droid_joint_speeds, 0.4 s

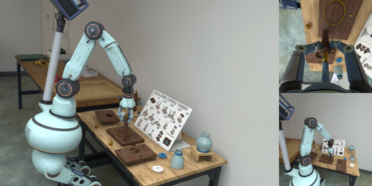R joints 37 7 130 12 34 -22, 260 -211 164, 1 0 -100, 91 -41 1, 24, tips 0 -20 147, 17 10 148, -17 10 148. Torso joints 188. Base. Camera -547 -1575 839, 52 80 -30, 85 -52 9

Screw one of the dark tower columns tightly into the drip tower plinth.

[-0.01, 0.00, 0.00, -0.02, 0.00, 1.61, 0.85, 0.000, 0.079, -0.050, -0.091, -0.050, -0.077, 0.089, -0.052, -0.074, 0.000, 0.000, 0.000, 0.000]
